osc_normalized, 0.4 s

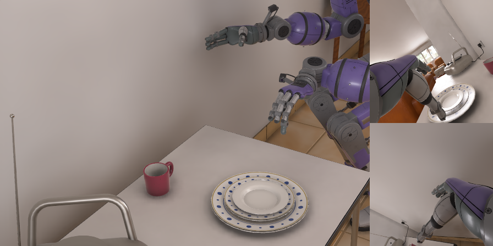R 502 -84 698, 64 77 -3, 77 -64 -3, 96, tips 15 -12 123, 21 106 124, 4 106 125, -13 107 122. L 459 332 617, 48 52 -70, -43 -56 -71, 96, tips 15 12 123, 21 -105 124, 4 -106 126, -12 -106 122. Camera 853 1459 1299, -11 -86 -49, -98 17 -6

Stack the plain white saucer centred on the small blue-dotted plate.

done
